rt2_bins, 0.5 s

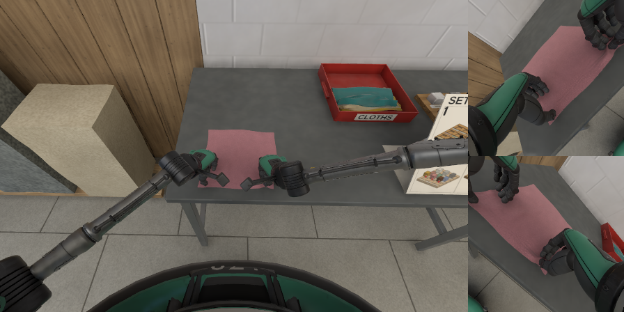R 416 -98 15, 2 0 -100, 98 19 2, 3, tips 15 36 124, 21 53 125, 4 55 125, -13 49 122, -28 51 109. L 431 81 17, 1 1 -100, -95 31 -1, 42, tips 16 -19 124, 21 -77 125, 4 -77 125, -13 -77 121, -28 -79 109. Base. Head 0 54. Camera 78 0 622, 58 0 -82, 0 -100 0

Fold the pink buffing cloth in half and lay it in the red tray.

0 128 128 128 128 128 128 246 128 128 128 128 128 128 128 128 128 128 128 128 128 128 128 128 128 135 128 128 128 132 127 130 128 128 128 128 128 128 128 128 128 128 128 128 128 128 128 128 128 128
